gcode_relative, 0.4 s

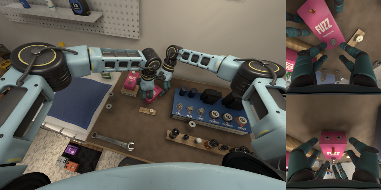R 504 -123 40, -29 35 -89, -77 -63 0, 76, tips 19 -46 131, 19 46 131, -19 46 131, -19 -46 131. L 454 -46 71, -1 8 -100, -99 -13 0, 31, tips 19 24 131, 19 -23 131, -19 -24 131, -19 23 131. Base. Camera 126 -8 549, 56 -5 -83, -9 -100 0

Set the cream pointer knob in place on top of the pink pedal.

T1 G91 G1 X-1.0 Y0.2 Z27.9 A0.0 B0.0 C0.0 S75.5
T2 G91 G1 X10.6 Y21.9 Z41.8 A-0.7 B-0.3 C3.1 S30.5
